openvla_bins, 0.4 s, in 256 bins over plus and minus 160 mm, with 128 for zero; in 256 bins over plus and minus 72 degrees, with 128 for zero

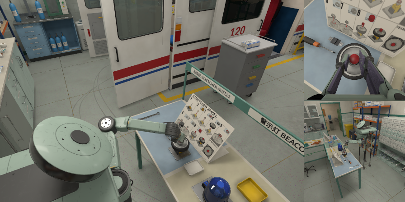R 191 250 1225, 33 37 87, 81 35 -46, 27. Base. Camera 1102, -1 -78 -62

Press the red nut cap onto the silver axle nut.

127 128 128 128 128 128 97 128 128 128
